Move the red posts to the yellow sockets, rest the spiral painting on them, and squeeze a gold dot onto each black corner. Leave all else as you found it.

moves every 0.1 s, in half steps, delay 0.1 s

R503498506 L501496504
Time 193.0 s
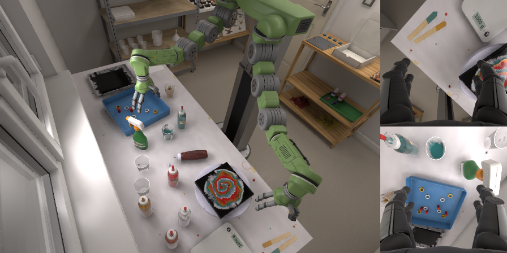C550 R457696451500600500441500419126t518426647i518574647m482574647r482426647e506651508 L602715323499600499401499517126t518574647i518426647m482426647r482574647e600665401

R503494506 L501492504
R503482506e501480499 L501480504e499480499
R504464504e501464499 L501466504e499466499
R504450504e500452500 L503452506e500454500
R504450507e500452497 L501448507e499454499
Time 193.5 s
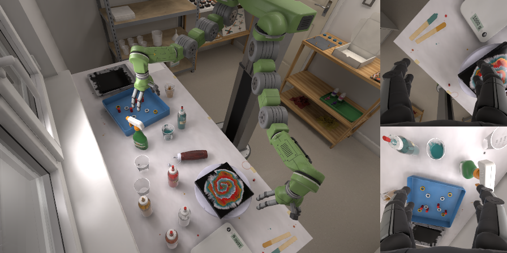C550 R456690451500600500441500419126t518426647i518574647m482574647r482426647e506647508 L602710323499600499401500517126t518574647i518426647m482426647r482574647e599662400

R504454507e499456499 L501454507e500456497
R504462507e501460499 L501462504e500460497
R504462504e501458499 L501462504e500458497
R504462504e501458499 L500458503e499458499
R503460506e501458499 L501460504e499458499
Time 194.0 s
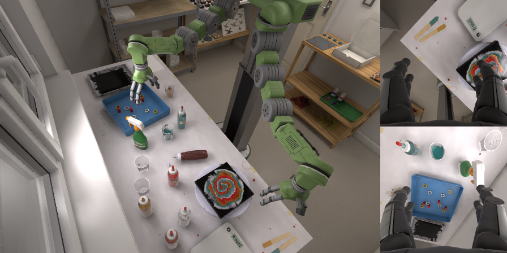C550 R457679451500600500441500419126t518426647i518574647m482574647r482426647e506636508 L602699323499600499401500517126t518574647i518426647m482426647r482574647e600651400

R504460507e500458500 L501458504e499458499
R504462507e501458499 L501464507e500458500
R503474506e501464501 L503474506e499462501
R503490506 L503488506e500478500
L501496504e499492499
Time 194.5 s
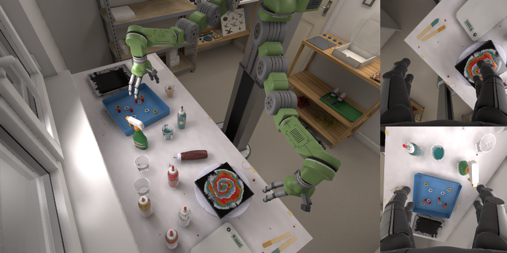C550 R456671451500600500441500419126t518426647i518574647m482574647r482426647e506626508 L602691323499600499401499517126t518574647i518426647m482426647r482574647e600640401

Le500498497
hold
R504496504
R494494517503498506500t500502500i500499500m500499500r500501500 L510492505495496494500t500496500i500504500m500504500r500496500
R460494554515494525500t500506502i500491503m500491503r500509503 L534488504484482480500t500490500i500510500m500510500r500490500
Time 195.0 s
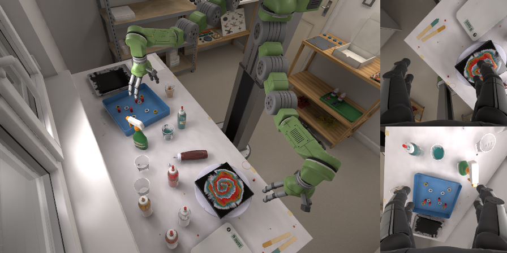C550 R456671451500600500442500419126t518426647i518574647m482574647r482426647e506626508 L602691323500600498401500517126t518574647i518426647m482426647r482574647e600641401

R429494591528490542500t500503500i500497500m500497500r500503500 L555484503474468464500t500488500i500512500m500512500r500488500
R417492605534488548500t500505501i500493502m500493502r500507502 L562480502469462458500t500490500i500511500m500511500r500489500
R426488594531490545500t500498499i500504498m500504498r500496498 L552482500473466462500t500493500i500511500m500511500r500489500
R460492554519494526500t500501500i500498500m500498500r500502500 L531490501484480477500t500495500i500511500m500511500r500489500
R491496519t500512502i500481503m500481503r500519503e503506500 Lt500495500i500511500m500511500r500489500e494488505
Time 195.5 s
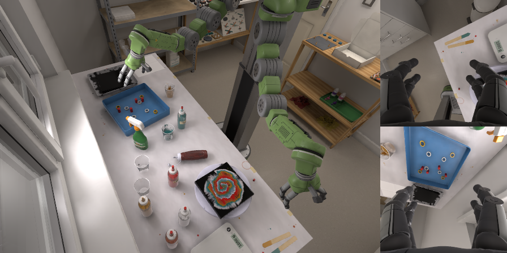C550 R437669473464591521449500414122t518430647i518569648m482569648r482431648e508640513 L616687322533592481406531485096t518558647i518445647m482445647r482555647e596653408

Rt500501499i500500499m500500499r500500499e500498497 Lt500494500i500509500m500509500r500491500e497474506
R504496502e500496497 Lt500493500i500504500m500504500r500496500e498472504
Re500496497 Lt500492500i500503500m500503500r500497500e498472504
Re499494499 Lt500499500i500507500m500507500r500493500e498468504
Rt500499500e500496497 Lt500503500i500500499m500500499r500500499e497466503
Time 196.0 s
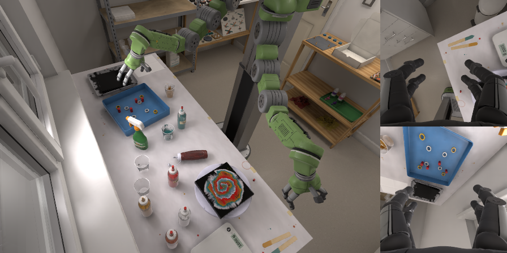C550 R437669472464591522449500414120t518432646i518568647m482568647r482432647e508640513 L617687322534592481406531485079t518548647i518453647m482454647r482546647e596647409

Re502496496 Lt500498500i500500499m500500499r500500499e499464501
Re502496496 Lt500491499i500509499m500509499r500491499e499462501
Lt500497499i500499500m500499500r500501500
Re502496496 Lt500499500e499484499
hold
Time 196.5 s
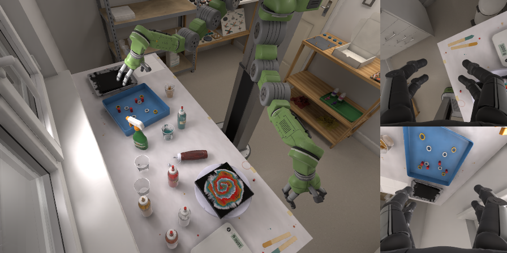C550 R437669473464591522449500414121t518431646i518569647m482569647r482431647e508640513 L617687322534592481406532485071t518545646i518458646m482458646r482542646e596639411

Li500498500m500498500r500502500
hold
hold
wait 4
R489492521508496509500t500501500i500499500m500499500r500501500 L510490502493494493500t500495500i500505500m500505500r500495500
R464476558523492525500 L528474501477482478500
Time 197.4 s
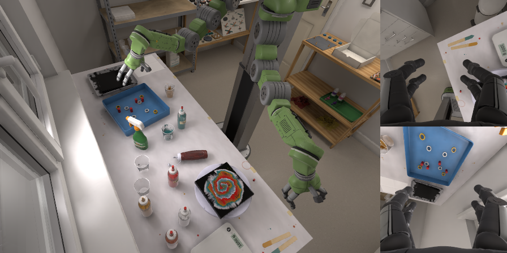C550 R436669473463590522449501414121t518431646i518569647m482569647r482431647e508641513 L617687322535592480406532485074t518545647i518455646m482455646r482545646e596639412

R445460587535488538500 L540460499461472468500t500495500i500505500m500505500r500495500
R440448594544486541500 L540446499452472466500t500498500i500503500m500503500r500497500
R447440590548486540500 L534436498447476467500t500490498i500515498m500515498r500485498
R456434582548486537500i500501500m500501500r500499500 L526432498446478468500t500498500i500503500m500503500r500497500
R463428575550486536500 L517426498444482470500i500499501m500499501r500501501
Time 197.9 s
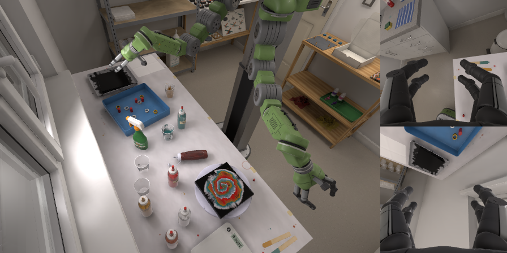C550 R421656494434561543458517411119t518432647i518567647m482567647r482433647e511653519 L627674320564566461425543450053t518535646i518466646m482466646r482534646e592650421

R471424566551488534500 L504420499443488474500
R478422559553488533500 L494414503439492475500
R484422550556488530500 L486410505437496477500i500499500m500499500r500501500
R491422544557490529500 L476410509438500478500
R499422534557490526500 L460408513438508481500
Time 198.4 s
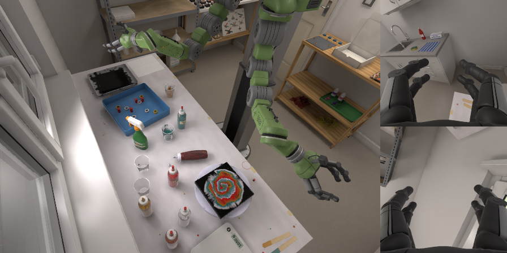C550 R414635510416516552459546421120t518432647i518568647m482569647r482431647e515663526 L626651319578523442438523425060t518538647i518462647m482462647r482538647e588660429

R503424524557490523500 L447406517437514482500
R508426517557492523500 L441406519437518482500
R511432509559494522500 L428410523438524484500
R516442499560494518500 L415414530442530485500
R519452491562496516500 L403420536447536487500
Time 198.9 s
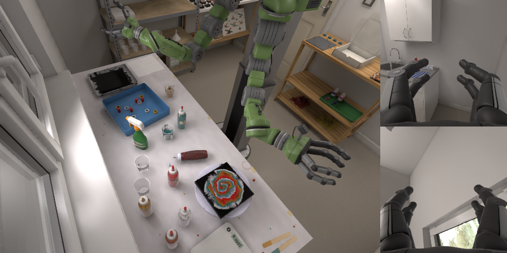C550 R415615514414473543453572449120t518432647i518568647m482568647r482431647e519671533 L609625323568476431427491432060t518538647i518462647m482462647r482538647e585669438

R520456487562496516500 L394426542450540487500
R520462484562498513500 L387432548452544487500
R522472480560498512500 L381440551457546486500
R523482475562500511500 L378452554462548486500
R524492473562502511500 L375464557469552485500
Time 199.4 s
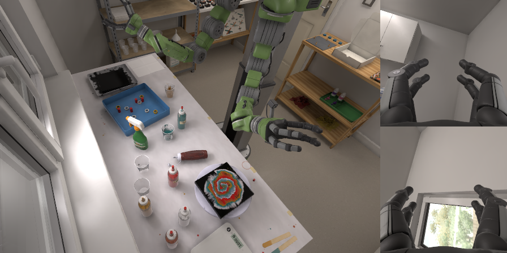C550 R420605507418446517444583493120t518432647i518568647m482568647r482431647e524677540 L579606335535439429406479471060t518538647i518462647m482462647r482538647e583676446

R521500472561502509500 L372474559475552485500
R519510474561502506500 L371484561479552487500
R518518475561504506500 L370492563485552487500
R518526475561506506500 L370502563492552483500
R514532476559506505500 L372514565498550483500
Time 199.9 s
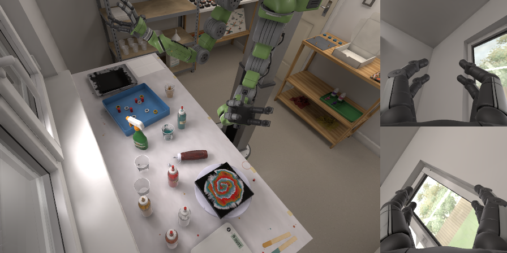C550 R425607498422439486440569540120t518432647i518568647m482568647r482431647e530683548 L543602350494425434403489520060t518538647i518462647m482462647r482538647e582681453

R512538481561508503500 L375524565503548483500
R512546486559508502500 L376534567509548483500
R509554492559510502500 L377544565513546482500
R506560497559512502500 L388558553519538479500
R504564502561512501500 L406574528529528473500
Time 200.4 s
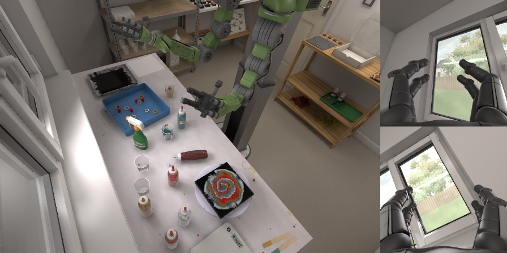C550 R428619493421450464442539572120t518432647i518568647m482568647r482431647e536682554 L512609365460432439417499556060t518538647i518462647m482462647r482538647e581684459

R503558503551510499500 L429580506534518471500
R503544503535506497500 L458566496526510475500
R500534500524502494500 L473554492522504480500
R497532500519502491500 L482546489520500481500
R499532501517502492500 L485546487519500482500
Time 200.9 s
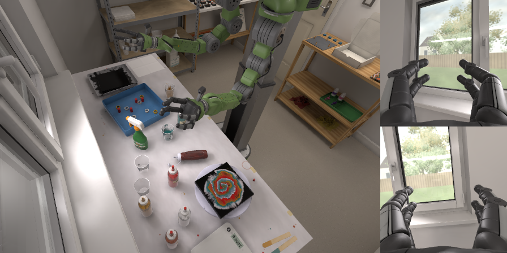C550 R428635492417471452449506586120t518432647i518568647m482568647r482431647e545666561 L494630366438461432426500568060t518538647i518462647m482462647r482538647e581682462

R499532501517502492500 L488540490518500484500
R499528501513502491500 L493534496515500486500
R500522503507500490500 L499526499510500490500
R501522501505500490500 L499524499509500492500
R501522499505498490500 L499522499509500492500
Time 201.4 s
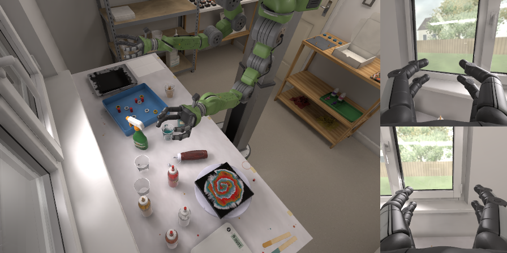C550 R427643492415483450450500586120t518432647i518568647m482568647r482431647e547657562 L491640363434478428426500567060t518538647i518462647m482462647r482538647e581682462

R500522500506498489500 L499524499510500490500
R497522503506502489500e499496499 L499524499510500490500
R499522501506502489500e499518499 L500524500509500492500
R500528497509500486500e499518499 L500526500509500492500
R502526493511496482500e497506497 L499522499510500490500
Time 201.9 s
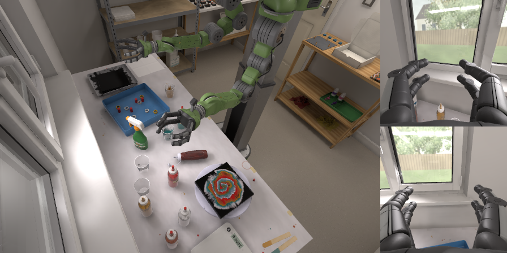C550 R426649493413491452452500588120t518432647i518568647m482568647r482431647e547655562 L490648362433489427426500567060t518538647i518462647m482462647r482538647e581681462

R507562496517496471500e499518499 L503560503523500478500
R510590505523496460500 L508596509535500467500
R517606512527496453500e494532500 L515612516541500462500
R526606519526494451500e493558498 L522614523544500459500
R537608523524494450500 L529614531544500459500
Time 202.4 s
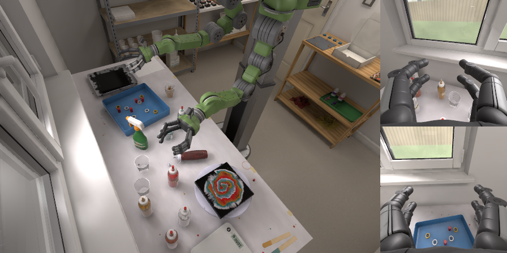C550 R428672493416529455452499588120t518432647i518568647m482568647r482431647e547662561 L492671364435527429426500567060t518538647i518462647m482462647r482538647e582680463

R537588525523494454500 L530592532539500463500
R529564519517496468500 L523566525528500474500
R514524509508500485500 L512526513513500488500
R504504504 L504506504
Re501466501 Le507448507
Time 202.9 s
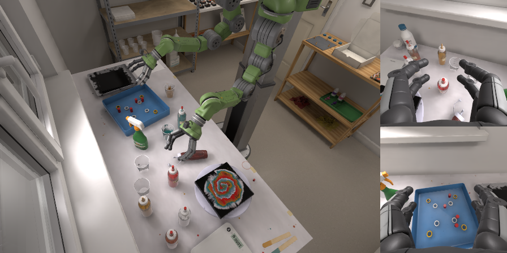C550 R435689497429557459450500586120t518432647i518568647m482568647r482431647e546665561 L497689370444556439426500568060t518538647i518462647m482462647r482538647e582679462

R501500501 L501498501
hold
hold
hold
hold
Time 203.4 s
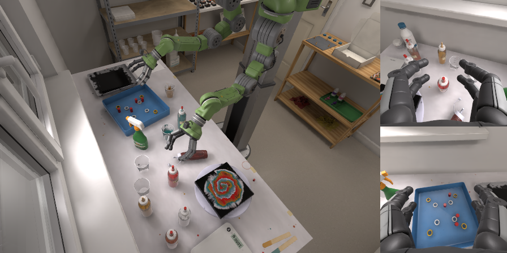C550 R435689497429557459450500587120t518432647i518568647m482568647r482431647e546663561 L498689370445557439426500568060t518538647i518462647m482462647r482538647e583672463

hold
hold
R504496504 L503496503
L504494504
R504498504
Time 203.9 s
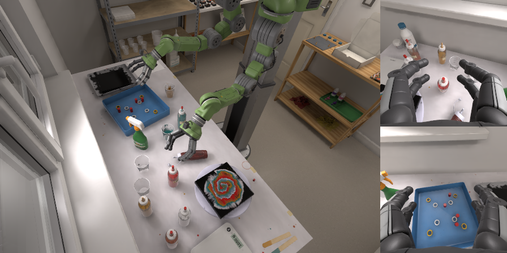C550 R435689497429557459450500587120t518432647i518568647m482568647r482431647e546663561 L498689370445557439426500568060t518538647i518462647m482462647r482538647e583672464

hold
hold
hold
hold
R497496506500502503500
R488490514498506507500
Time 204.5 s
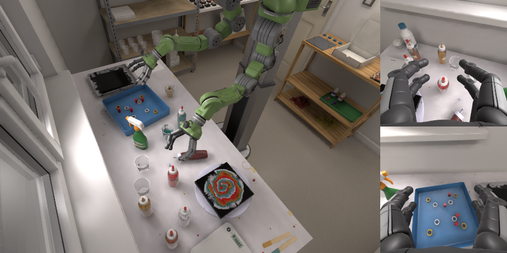C550 R435689497428557459450499587120t518432647i518568647m482568647r482431647e546663562 L498689370445557439426500568060t518538647i518462647m482462647r482538647e583672464

R478484520497512511500
R469476529497516514500
R462468535494518520500
R456458541492522524500
R455448545490522531500
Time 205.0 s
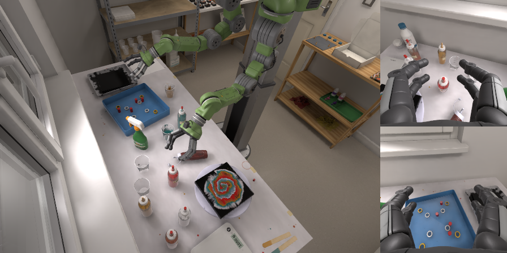C550 R427683504417546467462498592120t518432647i518568647m482568647r482431647e546664562 L498689370445557439426500568060t518538647i518462647m482462647r482538647e583672464

R454438548489522535500
R459428547487520539500
R466418540487514545500
R476412533487508548500e497518503
R486410524486502549500e497516503 Le499498499
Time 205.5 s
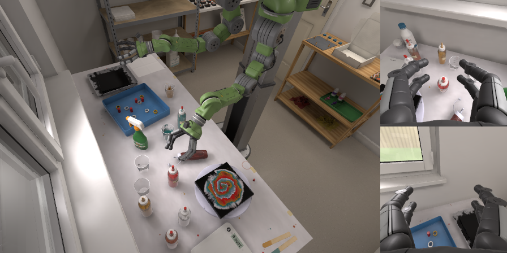C550 R415663516403511479478498598120t518432647i518568647m482568647r482431647e545669562 L498689370445557439426500568060t518538647i518462647m482462647r482538647e583672464

R500414508487492548500e496520504 Le499496499
R512422495491484544500
R520436481497476538500
R527456467502468531500e496514504
R531482457506462521500
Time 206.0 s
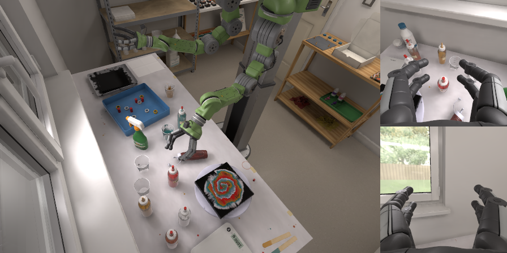C550 R418642512412470463463495593120t518432647i518568647m482568647r482431647e544674563 L498689370445557439426500568060t518538647i518462647m482462647r482538647e583672464

R534506454512460510500
R532526461517462498500
R525538474519468488500
R517548486519476477500
R508560503521486470500
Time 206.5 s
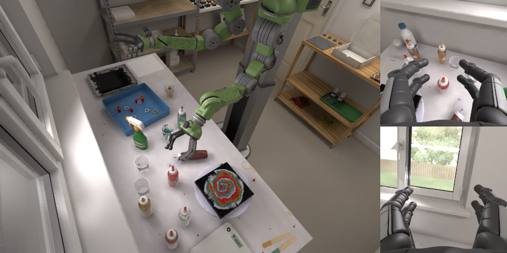C550 R425649503426481435436486576120t518432647i518568647m482568647r482431647e545664565 L498689370445557439426500568060t518538647i518462647m482462647r482538647e583671464

R501570518521494464500
R495574535520502462500
R491576549520512460500
R489576565518520458500
R489570576517528460500
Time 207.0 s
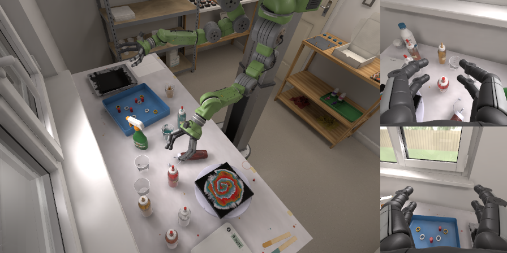C550 R423669511424516437435493576120t518432647i518568647m482568647r482431647e546656567 L498689370445557439426500568060t518538647i518462647m482462647r482538647e583671464

R491562585514532462500
R493554589512536466500
R495544592509538472500
R498536586508538476500
R503528579506536480500
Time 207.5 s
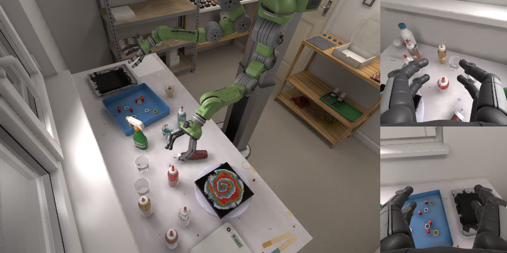C550 R421685534419546464460501592120t518432647i518568647m482568647r482431647e548656568 L498689370445557439426500568060t518538647i518462647m482462647r482538647e583671464

R506520571505532485500
R506514560505528487500
R504508545503522492500
R503504533502516496500
R504502519
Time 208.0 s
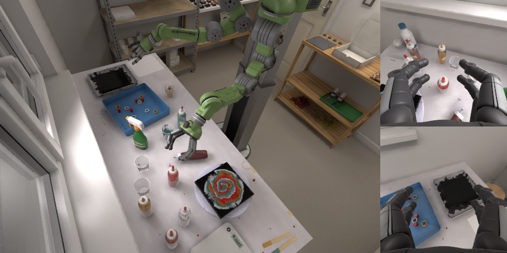C550 R421690552419557488485500599120t518432647i518568647m482568647r482431647e549656569 L498689370445557439426500568060t518538647i518462647m482462647r482538647e583671464

R504500507501504499500
hold
hold
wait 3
R500498500
hold
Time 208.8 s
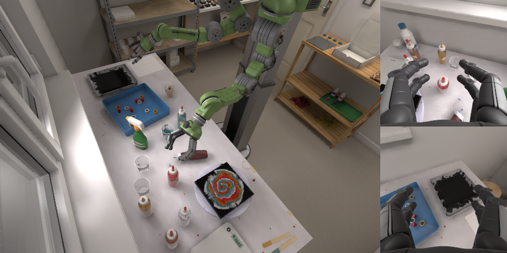C550 R421690552419558489487500599120t518432647i518568647m482568647r482431647e549656569 L498689370445557439426500568060t518538647i518462647m482462647r482538647e583671464

hold
Rt500501500
R503496500t500506500i500494500m500494500r500506500e500510500 Le499498499
Rt500512500i500488500m500488500r500512500e500510500
R501496501i500489500m500489500r500511500
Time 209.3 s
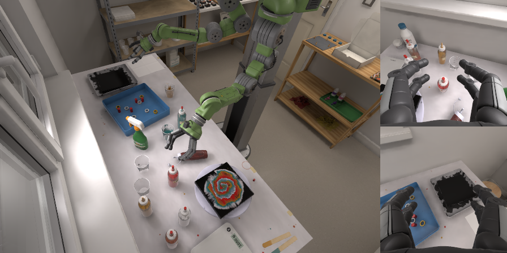C550 R421690552419557489487500599108t518438647i518562647m482562647r482438647e549658569 L498689370445557439426500568060t518538647i518462647m482462647r482538647e583671464

Rt500507500i500489500m500489500r500511500
Rt500504500i500489500m500489500r500511500
Rt500504500i500489500m500489500r500511500
Rt500506500i500489500m500489500r500511500
Rt500507500i500488500m500488500r500512500
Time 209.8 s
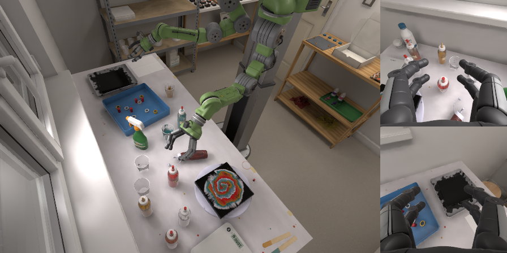C550 R421690552419558489487500599084t518447647i518547647m482547647r482453647e549658569 L498689370445557439426500568060t518538647i518462647m482462647r482538647e583671464

Rt500508500i500488500m500488500r500512500
Rt500509500i500488500m500488500r500512500
Rt500509500i500488500m500488500r500512500
Rt500510500i500488500m500488500r500512500
Rt500512500i500493500m500493500r500511500
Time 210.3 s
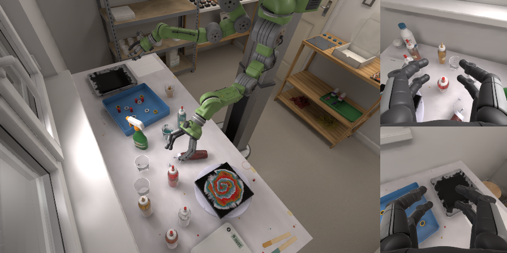C550 R421690552419558489487500599053t518461647i518530647m482530647r482470647e549658569 L498689370445557439426500568060t518538647i518462647m482462647r482538647e583671464

Rt500512500i500494500m500494500r500506500
Rt500512500i500496500m500496500r500504500
Rt500504499i500492498m500492498r500508498
Rt500501500i500499500m500499500r500501500
Rt500501500i500499500m500499500r500501500 B504502504
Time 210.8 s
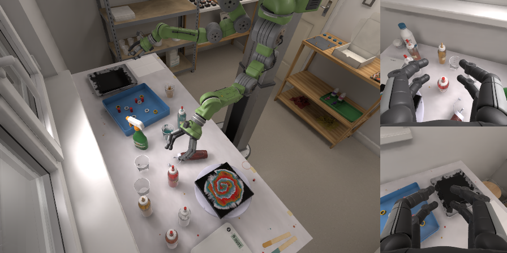C550 R421690552419558489487500599028t518475646i518519646m482519646r482482646e549658569 L498689370445557439426500568060t518538647i518462647m482462647r482538647e583671464

Rt500510497i500489496m500489496r500510496 B514508514
Rt500503500i500501500m500501500r500498500 B527515526
Rt500501501 B537520536
B543524543
B546527546
